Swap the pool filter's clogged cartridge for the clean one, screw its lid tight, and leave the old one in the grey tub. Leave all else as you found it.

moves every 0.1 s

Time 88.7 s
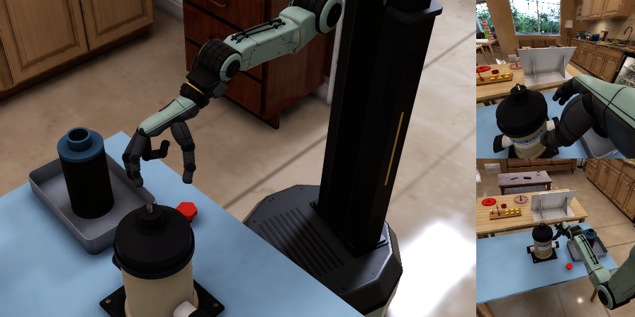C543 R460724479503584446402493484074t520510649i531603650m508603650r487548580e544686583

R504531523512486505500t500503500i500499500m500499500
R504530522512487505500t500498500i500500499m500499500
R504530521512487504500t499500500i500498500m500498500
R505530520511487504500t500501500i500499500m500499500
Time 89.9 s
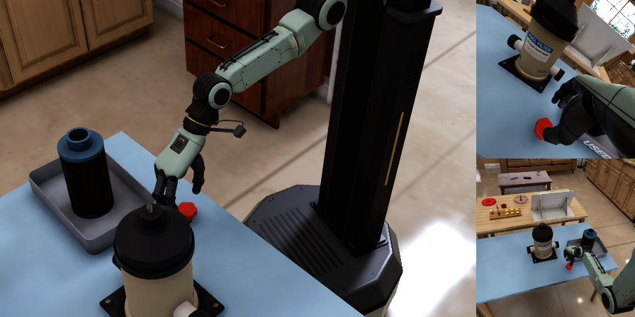C543 R466771510501600498431499428060t520517649i531595650m508596650r487548580e546686587

R502518508503497501500
R501509503
hold
hold
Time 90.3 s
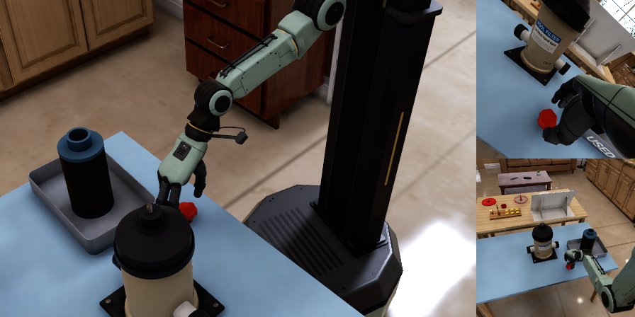C543 R466776512500600500433500426060t520517649i531595650m508596650r487548580e546686586

R499507501i500499500m500499500
R498515502i500499500m500499500
R499517502t500510499i500495499m500496499r500500499
R500516501t500501500i500499500m500499500r500500501
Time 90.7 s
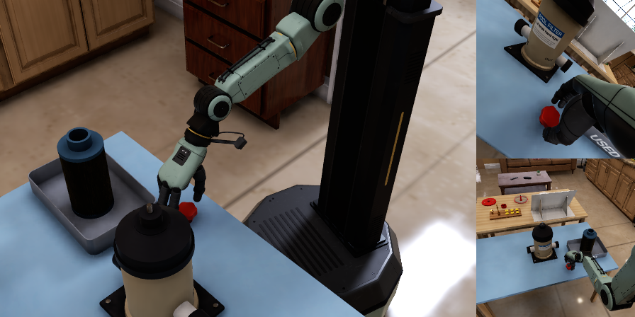C543 R466781512500600500433501426056t520519649i531593650m508594650r487548580e544686585

R500509500t500503500i500496500m500496500r500500501
Rt500503500i500494500m500494500r500500501
R500500500t500508500i500491500m500490500
Rt500502500i500499500m500497500r500500499
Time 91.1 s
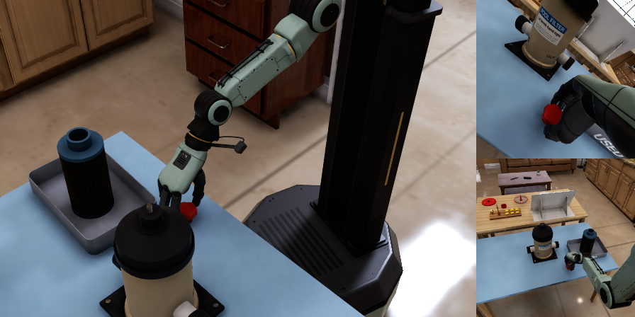C543 R466784512500600500433500426045t520524648i531587650m508587650r487548580e543686584

Rt501512498i499495499m500496499r500500498
Rt502526493i499489497m500491496r500500496
R500500500t503536489i498482496m499485495
Rr500500496
